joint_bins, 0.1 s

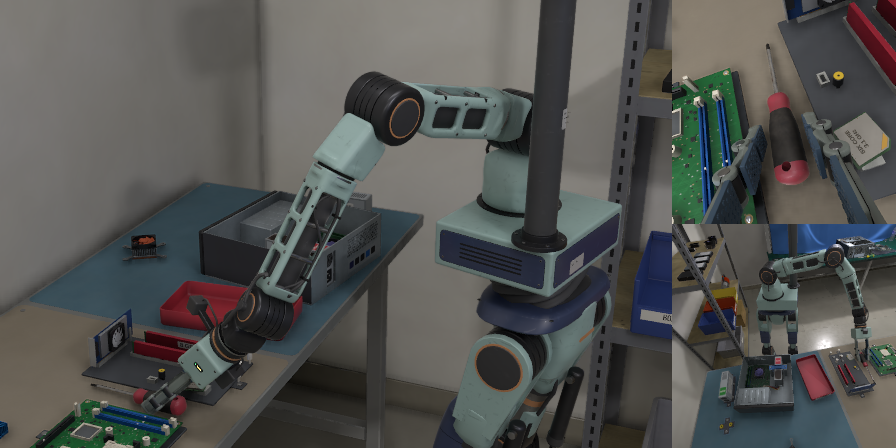R joints -82 69 -8 81 -73 36 -46, 352 576 26, 69 13 -71, 18 -98 0, 42. Torso joints 436. Base. Camera -775 1574 945, 56 -73 -38, -79 -61 0

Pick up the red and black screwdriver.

128 128 128 128 128 128 128 77 128 128 128 128
